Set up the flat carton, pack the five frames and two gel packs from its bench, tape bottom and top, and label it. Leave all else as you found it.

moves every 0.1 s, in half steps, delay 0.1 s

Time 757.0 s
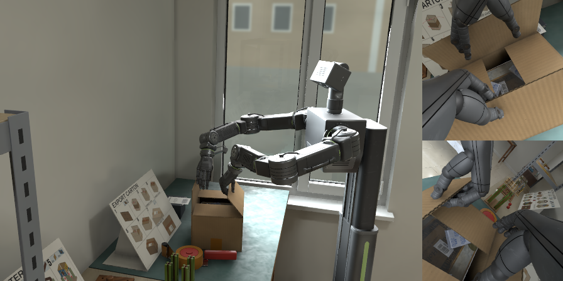C515 R501660672500600500484500401081t513490603i518590604m503590605r490590602l476588586e555610749 L526667661534590526593464503000t513468605i517456605m504455605r489455602l477452593e566611581

R458452540 L494514500496496494500
R438466556
R428482566500498500500
R428496568 Li500504499
R442514556
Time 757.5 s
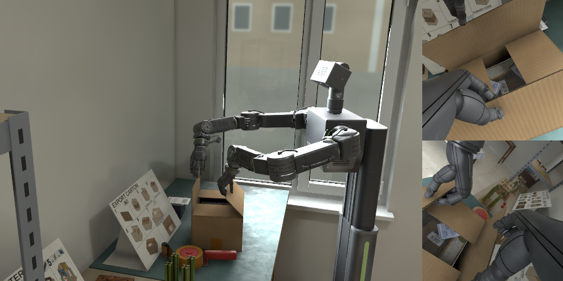C515 R491652681500600500485500401081t513490603i518590604m503590605r490590602l476588586e553607745 L525668661538589526592460504000t513468605i517456604m504455605r489455602l477451593e565611583

R464534540
R488548524
R510552512 Ll501506498
R530546502
R548534498e516514546
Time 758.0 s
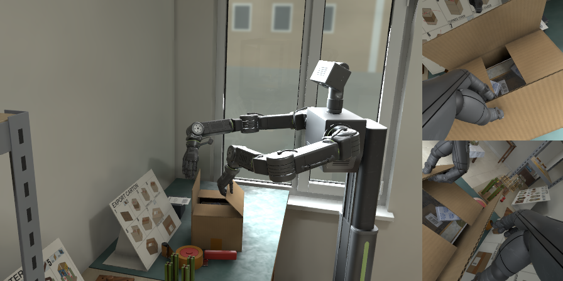C515 R486659688500600500485500401081t513490603i518590604m503590605r490590602l476588586e554612744 L525668661538589526591460504000t513468605i518456605m504455605r489455602l477452593e565611583

R564526494 Ll501505498
R572524494
R574528494i500499500
R572536494 Ll501505499
R568546494
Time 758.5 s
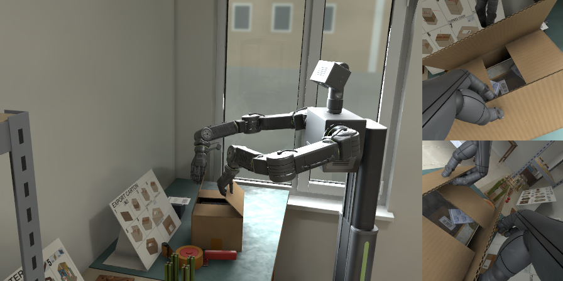C515 R497664687499600500485500401081t510489603i516590604m503590605r490590602l476588586e558613756 L525668661538589526592460504000t513468605i518456605m504455605r489454602l477451592e565611583

R560556494t504500500i502498501
R548564496
R536572496t505500500i502497501
R526570498i502497501e506530498
R516562498t504501500e504526494
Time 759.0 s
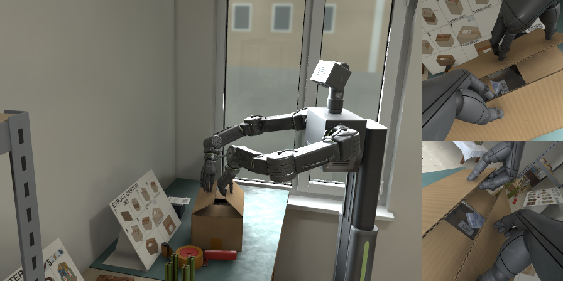C515 R507674686500600500485500401081t512489603i518590604m503590605r490590602l476588586e561619759 L525668661538589526592460504000t513468605i518456605m504455605r489454602l477451593e565611583

R510546500e502518494
R506530500t503502501 Ll500506498
Rt500501501i499499500
Rt498500501i499501500
Rt497499500 Lm499501499
